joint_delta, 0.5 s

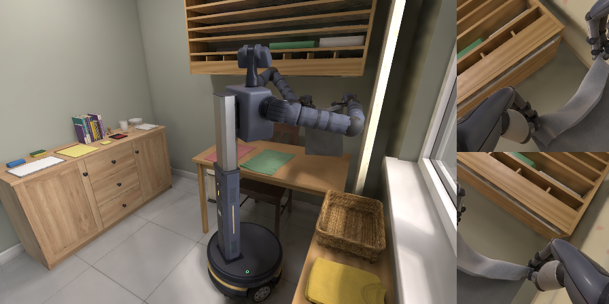R joints 75 38 -71 83 121 -12 -44, 702 -42 477, 50 61 -61, 39 47 79, 0, tips 14 42 123, 21 53 126, 5 47 124, -13 47 121, -27 49 109. L joints 114 15 -125 118 28 -112 129, 582 121 451, 71 35 -61, -55 -27 -79, 0, tips 14 -37 123, 20 -44 123, 2 -49 126, -12 -47 121, -27 -49 109. Torso joints 762. Base. Camera -574 -1112 788, 36 85 -39, 91 -40 -3

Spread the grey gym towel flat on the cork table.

R486408565396508471440500t505528486i497478490m500494496r500500500l500500500 L517543473465446560469500t504474488i499513494m503510495r500500500l500499500 T501 B500500500
